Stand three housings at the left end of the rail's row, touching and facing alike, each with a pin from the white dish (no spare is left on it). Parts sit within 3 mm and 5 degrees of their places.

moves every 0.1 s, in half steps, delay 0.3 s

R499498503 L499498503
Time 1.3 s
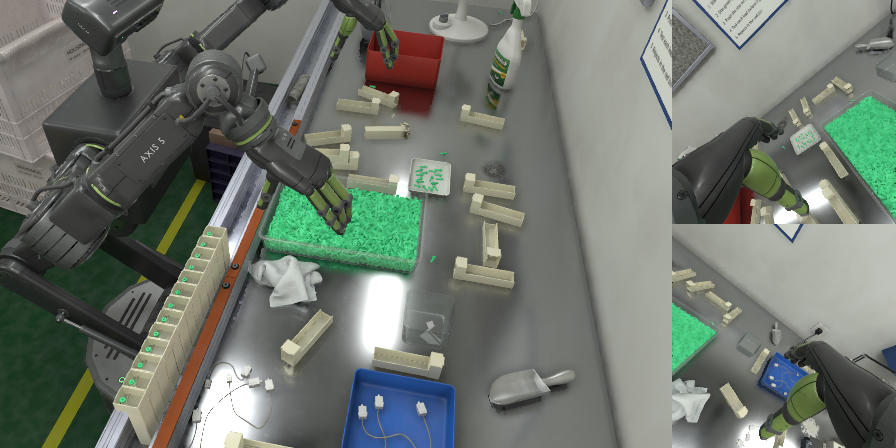C544 R493639392501600500598499481096t515488623i521606624m504606625r487607622l472604602e413640380 L519645513500600501402500520096t515512623i521394624m504394625r487393622l472396602e469634580

hold
Ri501500500r500489501l500498501
Ri502500500m501500500r500458494l502476507
Ri502500500m502500500r502437467l506446496
Rm502500500r503449447l507439468
Rr502477457l505461455
Rl501489465
Rl500500486
Rr500500498l501500496
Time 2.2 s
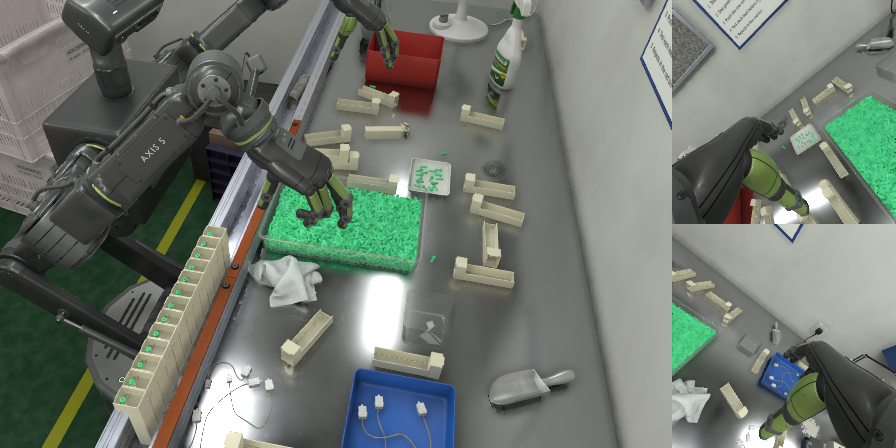C544 R493639392501600500598499481096t515488623i523605624m505606625r488550602l476562606e413640380 L519645513500600501402500520096t515512623i521394624m504394625r487393622l472396602e469634580

Rr500500498l501500498 Lm500502500
Rr500500498l501500498 Li498500500m500519499r500511501l500502501
Rr500500498 Li496500500m500544485r500542494l502524507
Rr500500498l500500499 Li495500500m502555462r502563467l506554496
Lm502541456r503551448l507561468
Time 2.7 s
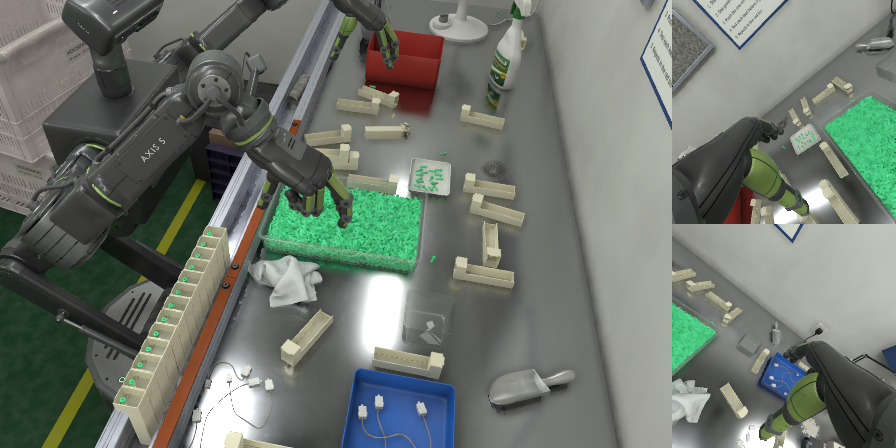C544 R493639392501600500598499481096t515488623i523606624m506606625r490539569l479538562e413640380 L519645513500600501402500520096t515512623i521394624m504395625r487393622l472396602e469634580

Rr500501499l500501499 Li498500500m502517469l505539455
Rr500501499 Ll501511465
Lm500501494l500499484
Lm500500496r500499495l500499494
hold
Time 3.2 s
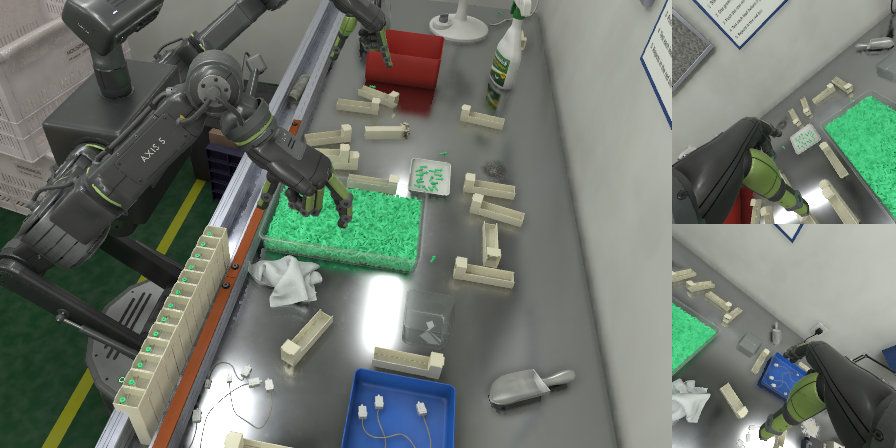C544 R493639392501600500598499481096t515488623i523606624m506606625r490540567l479539560e413640380 L519645513500600501402500520072t515512623i516395624m506456580r490461572l479463570e469634580

hold
Re496496495 Le501496504
Re495494491 L496500501e503492508
R496500501e494494489 Le503490509
Re494492489 L499500503e503490509
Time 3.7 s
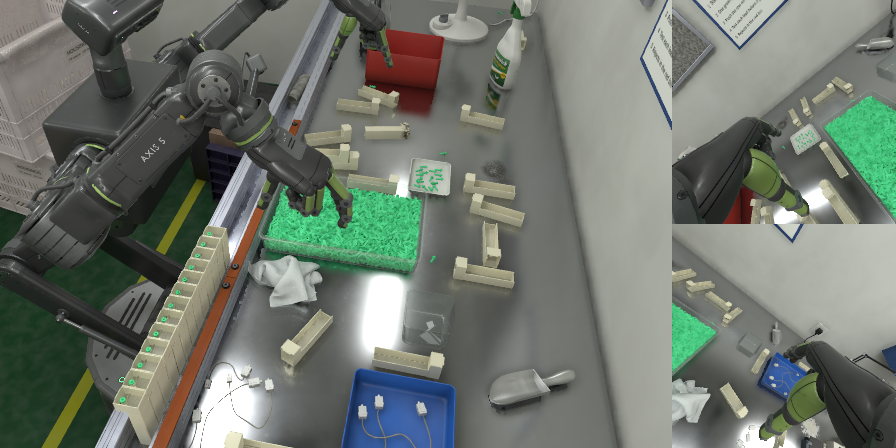C544 R493639392501600500598499481096t515488623i523606624m506606625r490540566l479539560e413640380 L519645513500600501402500520072t515512623i515394624m506456575r490460566l478461560e469634580

Re492488490 Le503486509
Re492486490 Le504484511
Re492486488 L499500503e504484511
Re492484488 Le505482513
Re491482486 Le505478513
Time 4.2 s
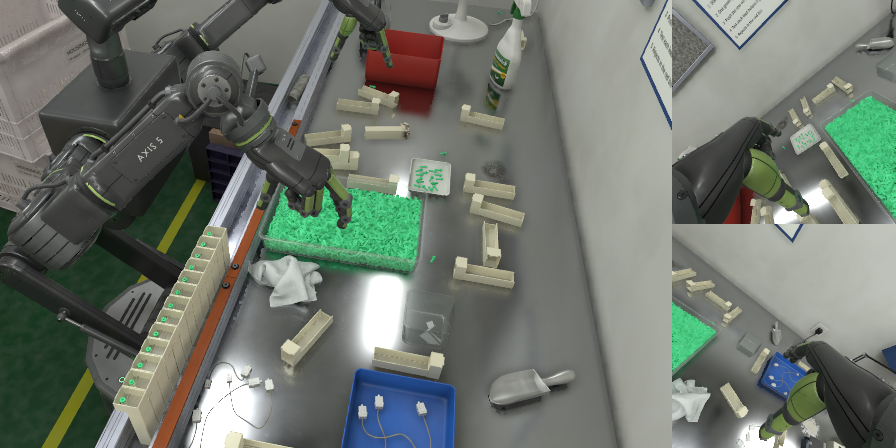C544 R493639392501600500598499481096t515488623i523606624m506606625r490540566l479539560e412637377 L519645513500600501402500520072t515512623i515394624m506456575r490460566l478461560e469630582

R497498503e489482487 Le505478513
R497500503e490482489 Le504478511
Re490482489 Le504478511
Re490480491 Le506478511
Re490478491 Le505478509
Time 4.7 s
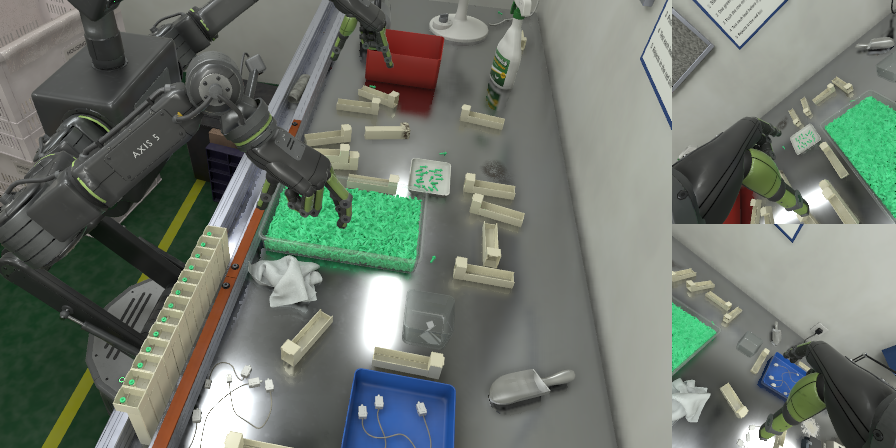C544 R493639392501600500598499481096t515488623i523606624m506606625r490540566l479539560e409633374 L519645513500600501402500520072t515512623i515394624m506456575r490460566l478461560e471625585

R497498503e490478491 Le505478509
Re490478491 L499498503e503476509
Re491478493 Le503476508
Re492478494 Le505478507
Re494478494 Le505478507
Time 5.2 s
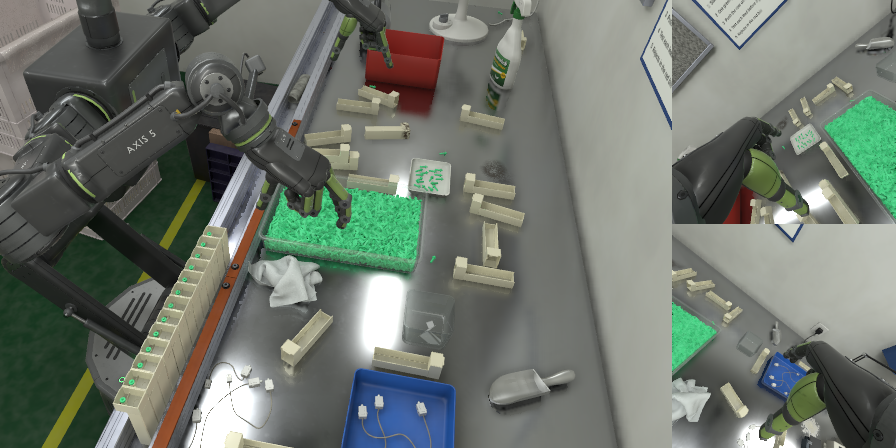C544 R493639392501600500598499480096t515488623i523606624m506606625r490540566l479539560e406627371 L519645513500600501402500520072t515512623i515394624m506456575r490460566l478461560e472619588

Re492476494 Le505476507
R497498503e492476494 L499498503e504476505
Re492476494 Le504476505
Re494476496 Le503480503
R497496503e495480498 Le503484503
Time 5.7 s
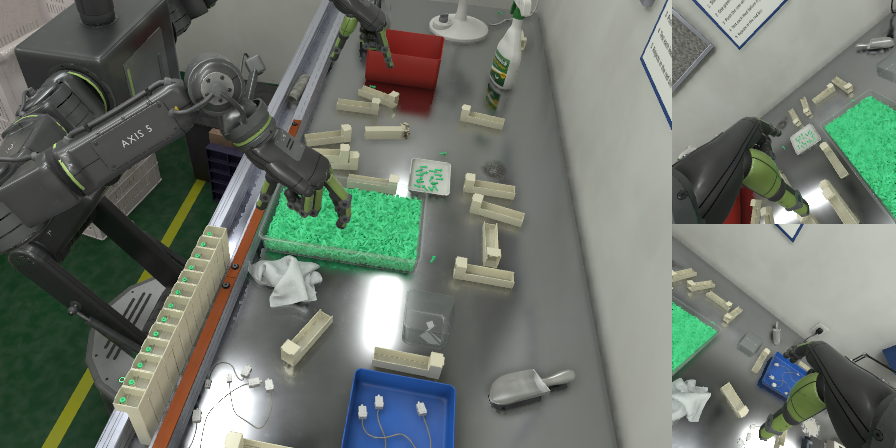C544 R493639392501600500598499480096t515488623i523606624m506606625r490540566l479539560e403621369 L519645513500600501402500520072t515512623i515394624m506456575r490460566l478461560e473612591

Re497486499 Le503488501
Re499490498 Le503490501
L497496503
hold
Re500496500 Le501498497
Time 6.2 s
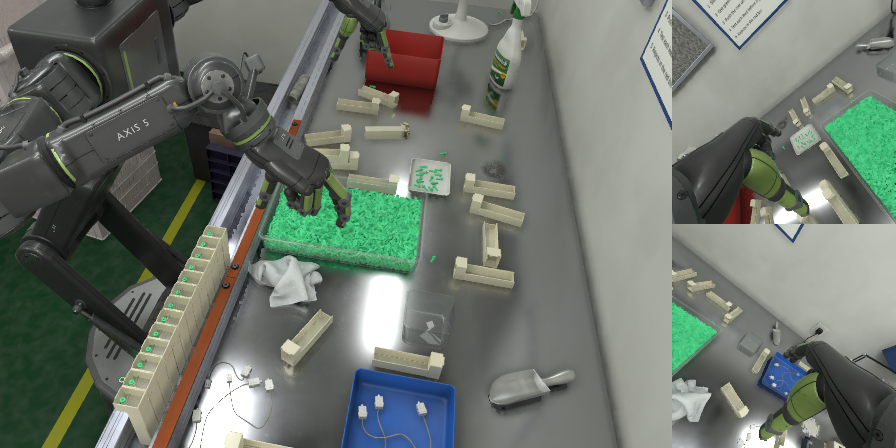C544 R493639392501600499598499480096t515488623i523606624m506606625r490540566l479539560e401615368 L519645513500600501402499520072t515512623i515394624m506456575r490460566l478461560e473607592

hold
hold
hold
R499522496500504500500t500509501i500488501m500491500 L499508504500520500500t500491502i500509502
R497550491501510502500t500512501i500485501m500488500 L499522509500542500500t500488501i500511501
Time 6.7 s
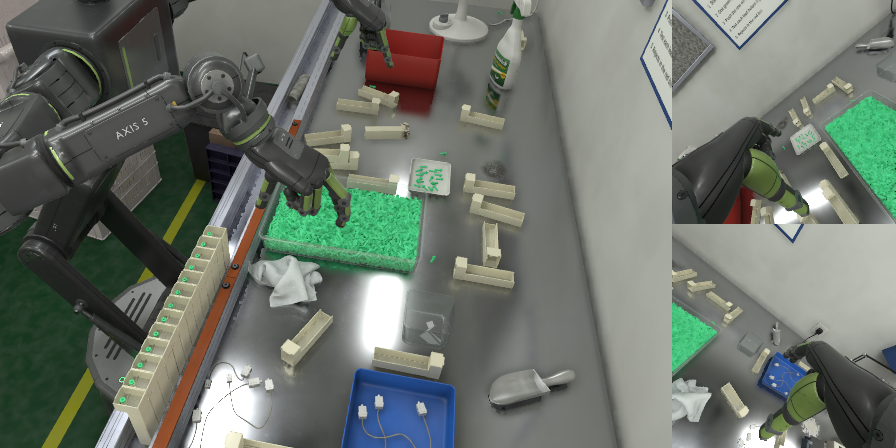C544 R493639392501600500598499480096t515488623i523606624m506606625r490540566l479539560e401614367 L519645513500600501402499520072t515512623i515394624m506456575r490460566l478461560e473606592

R495572487501514502500t500513501i501487500m500488500 L498534511499562498500t500487501i500513501
R497580486500516500500t500512500i501489500m500488500 L496542514499576498500t500490497i500511493
R497584484500516500500t500513500i500488500m500488500 L497546516500582500500t500490492i500513486e486544533
R497584484500516500500t500512500i500488500m500488500 L499546515500586500500t500488484i500512483e494542519
R496584482500516500500t500512500i500488500m500488500 L498546513497586499500t501490485i501510489e501542508
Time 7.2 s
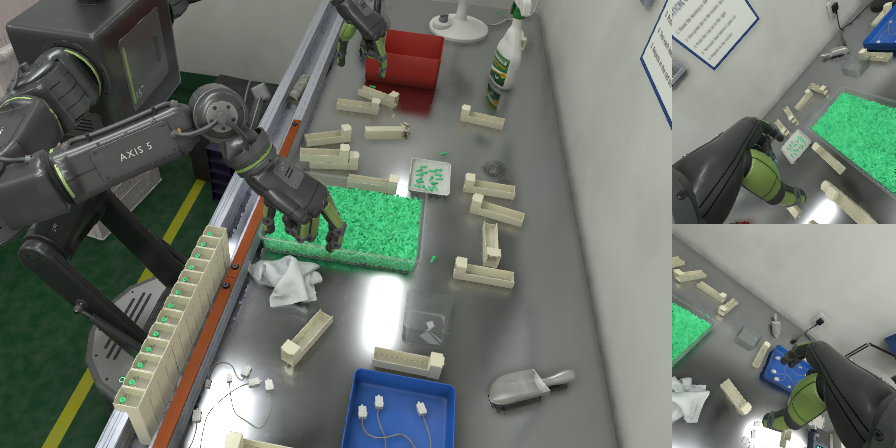C544 R493651389500600500596500472076t515501624i524590625m506594625r490540566l479539560e399618367 L519651515500600501416499554052t515499625i515408625m506456575r490460566l478461560e471612598

R498584482500516500500t500511500i500488500m500488500 L496548514497586499500t501489490i501510496e512540492
R498584482500516500500t500509500i500488500m500488500 L496544514499582498500t501489496i501510499
R496584482500518500500t500509500i500487500m500488500e513514502 L495540510499574498500t501490499i502512500
R496582482500518500500t500510500i500494500m500488500 L496530508499558498500t501491500i501505500
R498578482500516500500t500510500i500494500m500494500 L498520507500542500500t501494500i501505500
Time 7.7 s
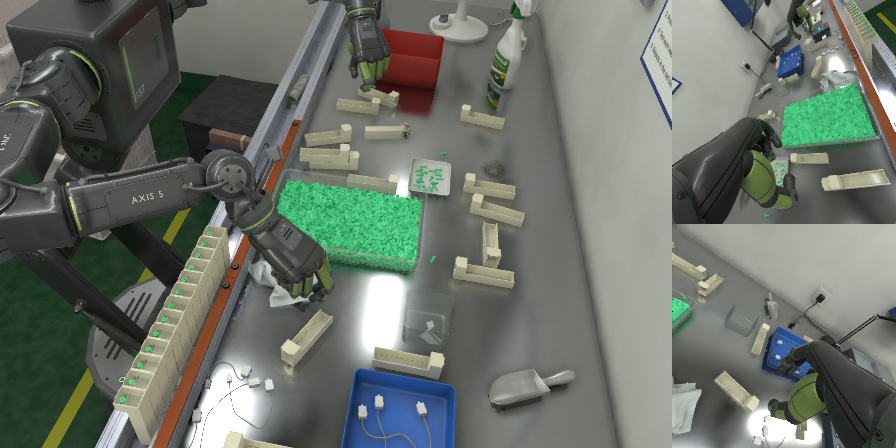C544 R493676384500600500591501458038t515519624i524571626m506574625r490540566l479539560e398624366 L519665518500600500480500598025t517482607i517428608m506456575r490460566l478461560e470623602

R497564486500512500500m500494500 L498510505500522500500t500496500i500504500
R497544491497508499500t500504500 Lt500500499i500503499m500500499l500500499
R497520497497504499500t500503499i499497499m500498499 Lt500496496i502510495m500500497r500500498l501499498
R496504501500502500500t501512496i499494498m500494497r500500498l500500498 Lt500498500i500501500m500501500r500500499l501500500
R499496503t500502500i500501500m501500500r500500499l500500499 Lt500497501m500500501
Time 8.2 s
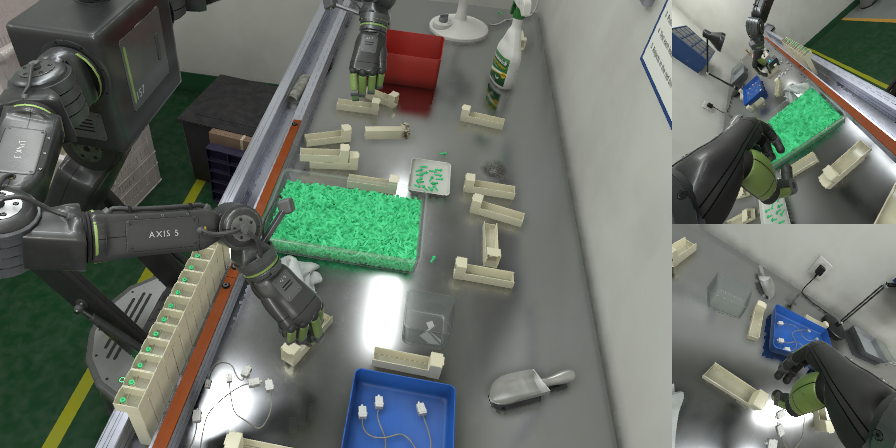C544 R493697380499600501584501446013t515532625i524560626m506561626r490540566l479539560e401628366 L519671519500600499520501598008t518470607i518438608m506456575r490460566l478461560e475629597

Ri500502501m500501501l500500501 Lt501494498i500504499m500500499r500500499l500500499
Rr500500501l500500501 Lt500499500i499499500m500500501r500500501l499500500
Ri500501500 Li500498501m500500501
R497494503 L497496503l500500501
hold
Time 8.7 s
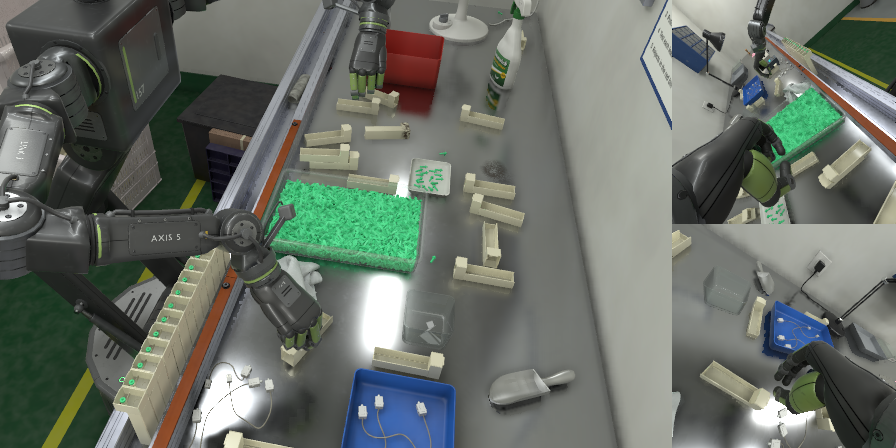C544 R492699379499600500583501444006t515537624i523558625m507558625r490540565l479539559e402629366 L518671520500600500519500598003t518466606i518441607m506456574r490460565l479461559e475629597

hold
R498496501
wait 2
R508514516
R515530531499502498500 L496498501
R518534534
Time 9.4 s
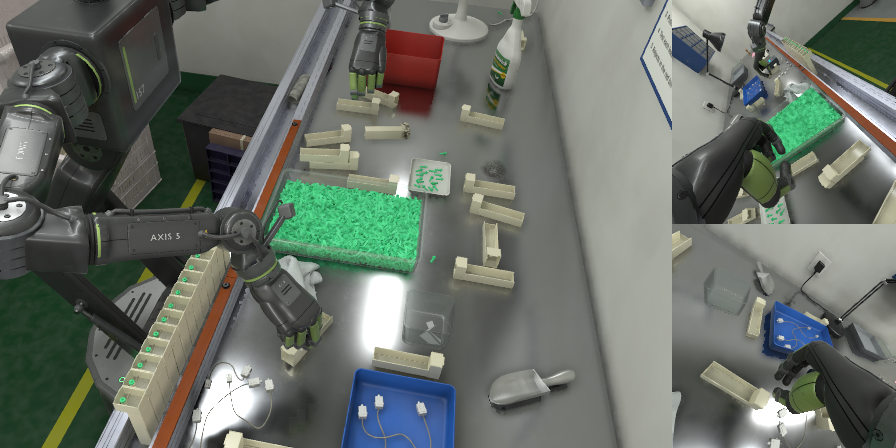C544 R492698379499600500583501445009t515535624i523559625m506559625r490540566l478539560e402629366 L518670520500600500519500598004t518467606i518440608m506456575r490460566l479461560e475629597

R514526527500502500500
R506514517500502500500
hold
hold
hold
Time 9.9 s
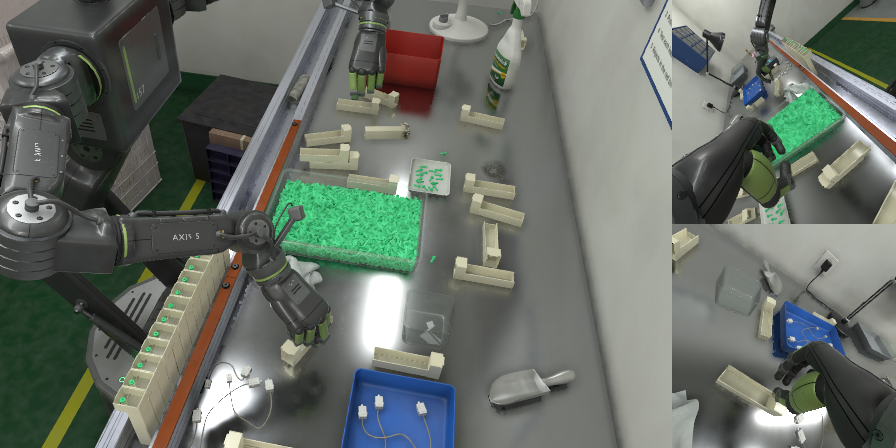C544 R496705386500600501582500443009t515535624i523559625m506559625r490540566l478539560e409631368 L518671520500600500519500598004t518467606i518440608m506456575r490460566l479461560e475629597

hold
hold
R498510501e510500503
R498522501e512504504
R498526501498500501500e512508504
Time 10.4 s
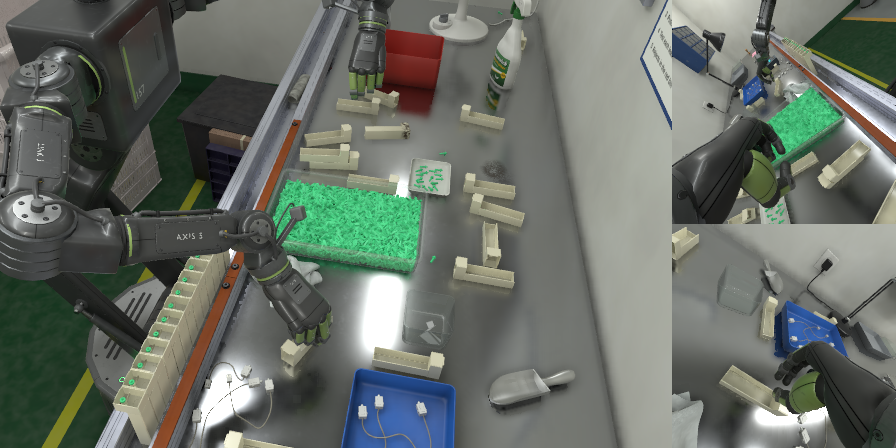C544 R496705386500600500582500443009t515535624i523559625m506559625r490540566l478539560e410632368 L518670520500600500519500598004t518467606i518440608m506456575r490460566l479461560e475629597

R498526501e512510504
R499526503e512510504
R498522501e512508504
R498510501
hold
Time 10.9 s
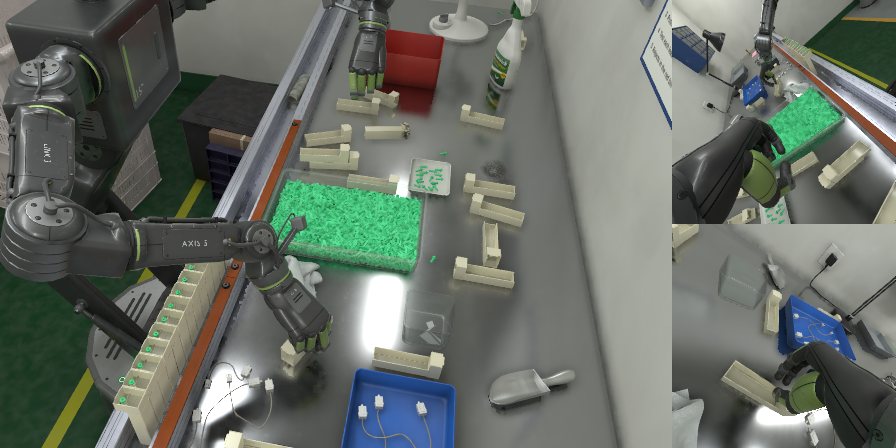C544 R497712386500600500582500443009t515535624i523559625m506559625r490540566l478539560e412633369 L518671520500600500519500598004t518467606i518440608m506456575r490460566l479461560e475629597

hold
hold
Rt500505500i500496500m500495500
hold
Rt500505500i500495500m500495500
Rt500505500i500495500m500495500
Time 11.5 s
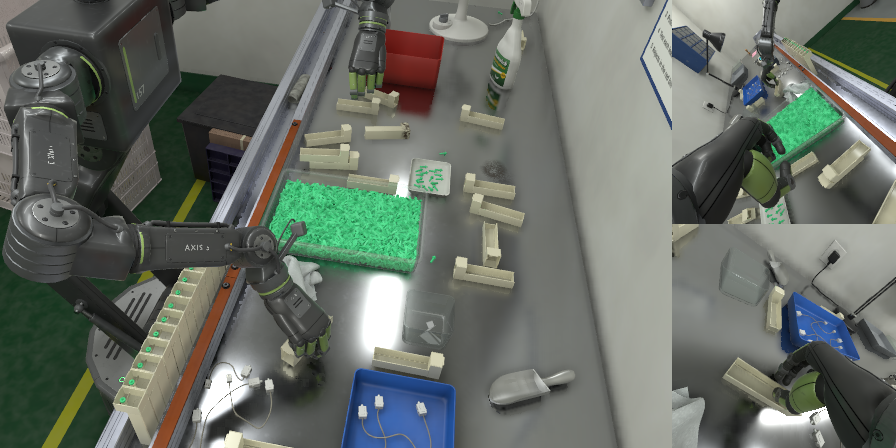C544 R497715386500600500582500443009t515535624i523559625m506559625r490540566l478539560e413634369 L518670520500600500519500598004t518467606i518440608m506456575r490460566l479461560e475629597

Rt499500500i500495500m500499500
Rt500505498i500499499m500498498r500500499
Rt501511496i499497498m500496497r500500497l501500497
Rt502515495i499497498m500494497
Ri498495498r500500497
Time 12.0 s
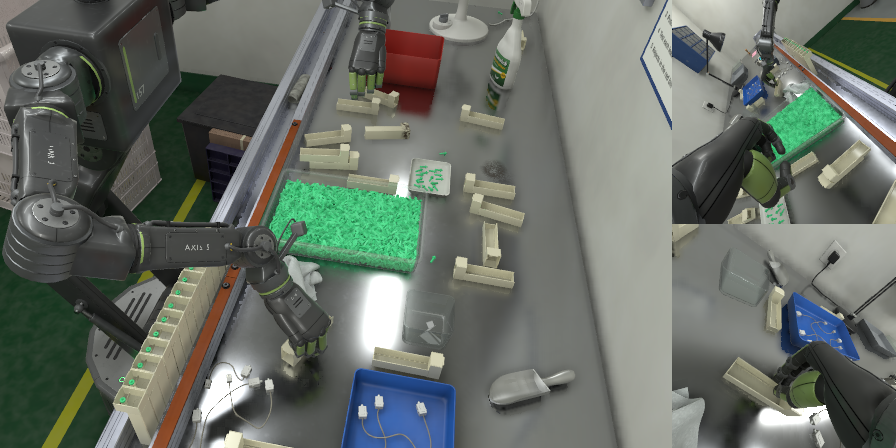C544 R497714386500600500582500443000t515539625i524553626m506553626r490540566l478539560e413634369 L518670520500600500519500598004t518467606i518440608m506456575r490460566l479461560e475629597

Rr500500497l501501497
Ri499494498m499493497
Rr500500497
Rr500501497l500500498
R498494501
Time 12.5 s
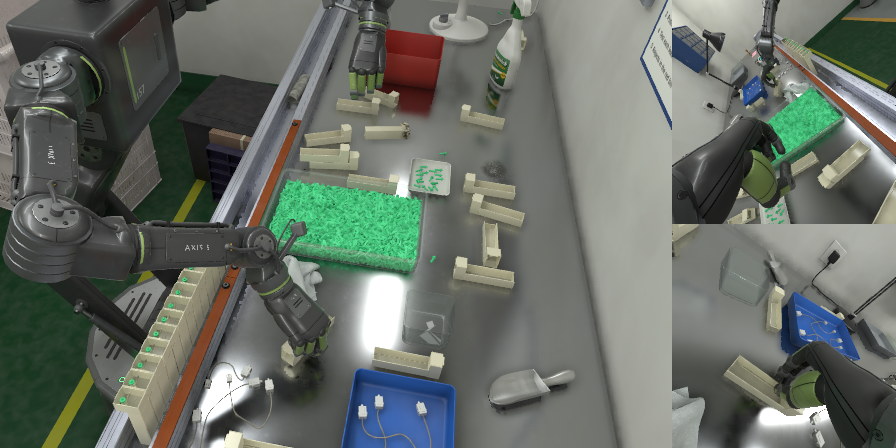C544 R497715386500600500582500443000t515541624i523554625m507554625r490540562l479540556e413634369 L518671520500600500519500598004t518467606i518440608m506456575r490460566l479461560e475629597

R498476501r500501497l500500498
R499456503
R499436503
R499422503r500501499l500501499
R500414513495494498500
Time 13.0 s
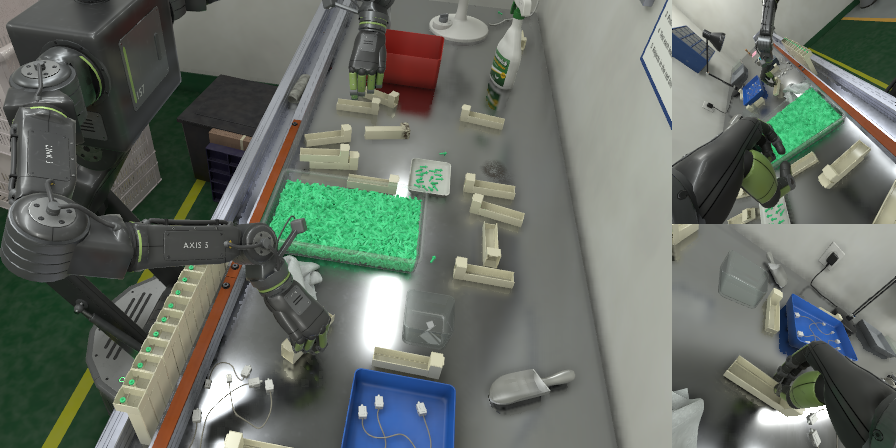C544 R497713386500600500582500443000t515541624i524554625m506553625r490541558l479540553e412633369 L518671520500600500519500598004t518467606i518440608m506456575r490460566l479461560e475629597

R499416528488484496500
R498428554478470491500i498494497m499494497r499501499l500501499e500476500
R497444575466456487500e515480505
R499456594459446485500
R497464601456442484500
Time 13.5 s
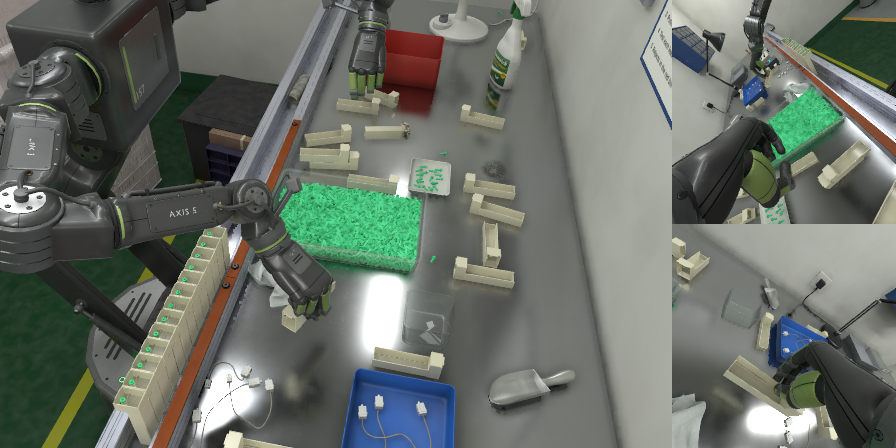C544 R497690390503600493587494450000t515541624i524554625m506553625r490542557l478541551e408628367 L518670520500600500519500598004t518467606i518440608m506456575r490460566l479461560e475629597

R496464601455440480500
R496466601455438480500e540488516
R497466599455438482500
R496466597455440482500
R496468597455440482500
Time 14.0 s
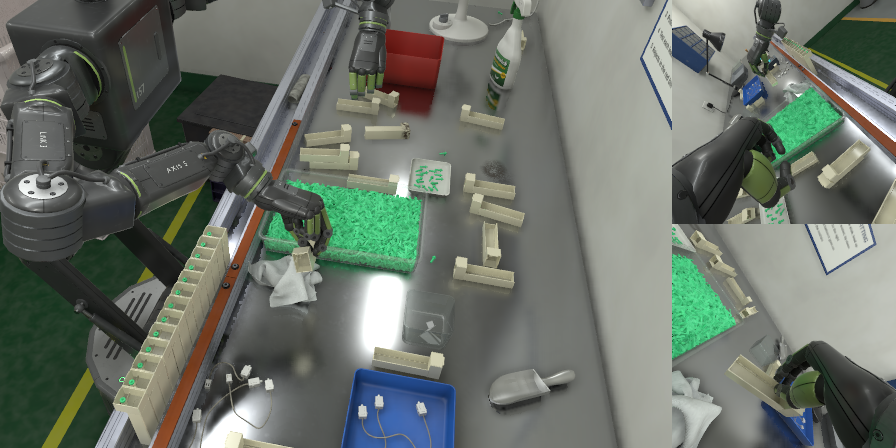C544 R498680412527589464596471501000t515541624i523554625m506553625r490542556l478542551e414625369 L518671520500600500519500598004t518467606i518440608m506456575r490460566l479461560e475629597

R495468595455438482500e538480523
R497466592455438482500e533472522
R496466591455440482500e535466528
R496470586458444483500
R498470577462448484500
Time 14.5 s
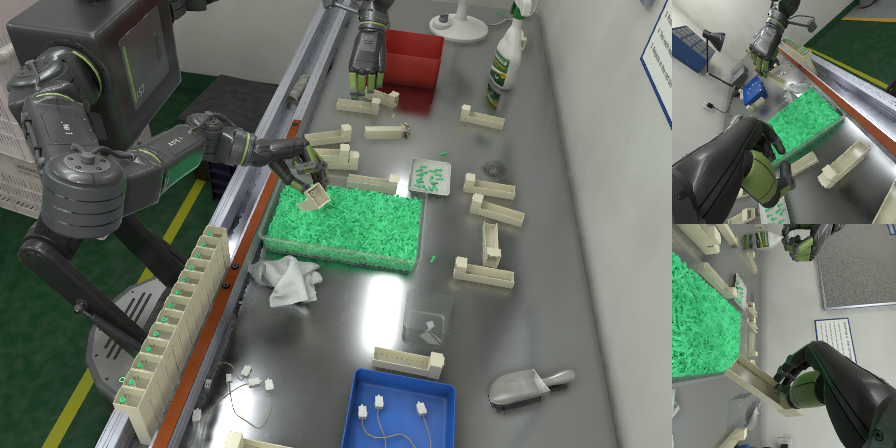C544 R498669442569559458566473570000t515541624i523554625m506553625r490542556l478542551e426621375 L518671520500600500519500598004t518467606i518440608m506456575r490460566l479461560e475629597

R499478558470458487500 L498500501502500499500
R499484540480472492500
R497490520490486495500
hold
R497498499
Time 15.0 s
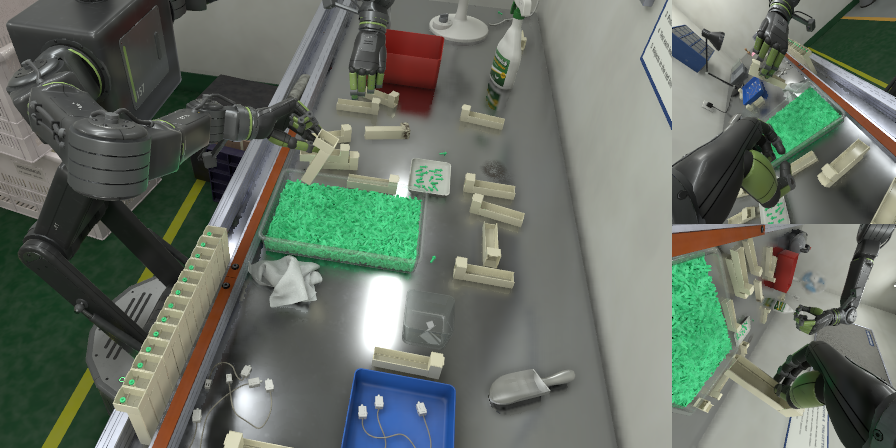C544 R499661463591536478524498597000t515541624i523554625m506553625r490542556l478542551e433612382 L518671520500600500519500598004t518467606i518440608m506456575r490460566l479461560e475629597

hold
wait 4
R497500499
hold
R497498499
hold
